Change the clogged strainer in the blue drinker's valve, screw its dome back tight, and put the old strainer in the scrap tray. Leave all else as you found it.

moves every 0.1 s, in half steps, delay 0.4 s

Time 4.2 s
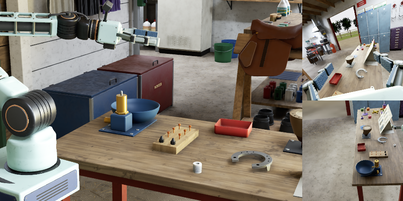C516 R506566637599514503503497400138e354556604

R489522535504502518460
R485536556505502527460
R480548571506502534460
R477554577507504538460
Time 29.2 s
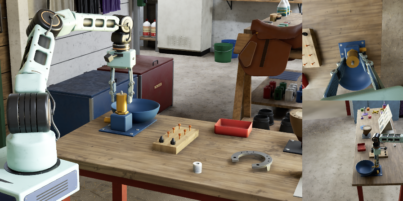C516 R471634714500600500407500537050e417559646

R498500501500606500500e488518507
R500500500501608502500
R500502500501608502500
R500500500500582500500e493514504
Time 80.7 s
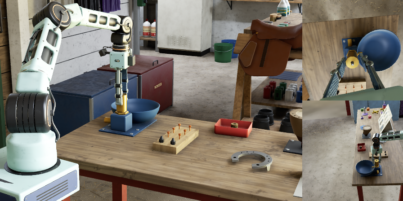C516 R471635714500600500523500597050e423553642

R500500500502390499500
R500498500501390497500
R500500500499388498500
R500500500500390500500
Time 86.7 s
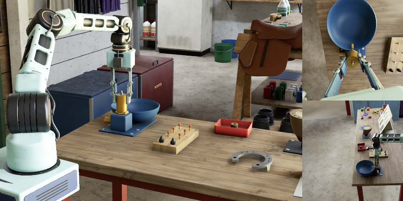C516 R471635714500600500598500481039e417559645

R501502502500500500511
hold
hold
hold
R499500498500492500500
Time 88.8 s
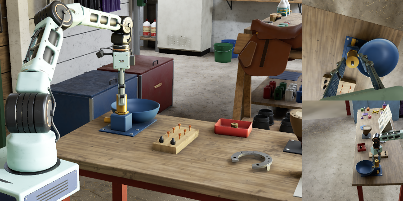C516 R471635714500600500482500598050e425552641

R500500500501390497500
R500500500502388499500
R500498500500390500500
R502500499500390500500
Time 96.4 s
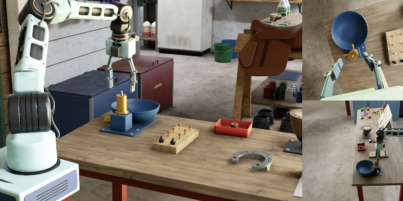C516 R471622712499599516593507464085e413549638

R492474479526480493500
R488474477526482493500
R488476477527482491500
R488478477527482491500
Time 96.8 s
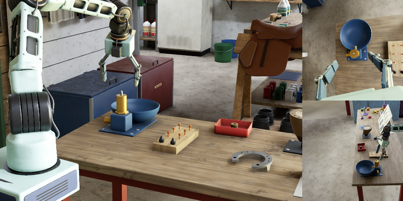C516 R470617709497594533598510481110e410536625

R488482479525484492500
R491490485519488493500
R493496492513490494500
R498500497508494498500
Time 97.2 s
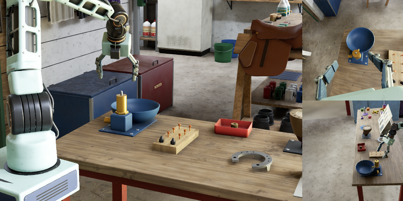C516 R468611703496584554600505499110e412525609

hold
R500500500
hold
hold
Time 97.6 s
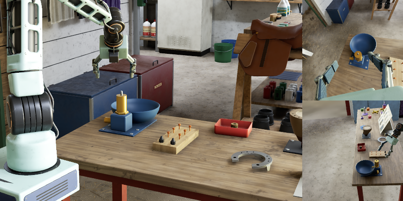C516 R466609700495576564600500508110e416519596

hold
hold
hold
hold
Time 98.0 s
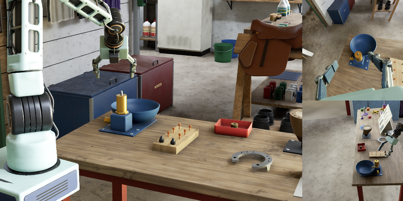C516 R466609700494576565600500509110e417519595

hold
hold
hold
hold
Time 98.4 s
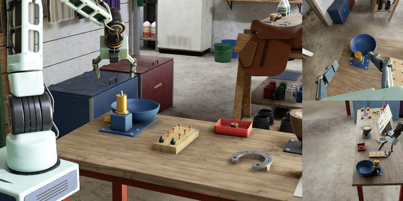C516 R466609700494576565600500509110e417519595

done
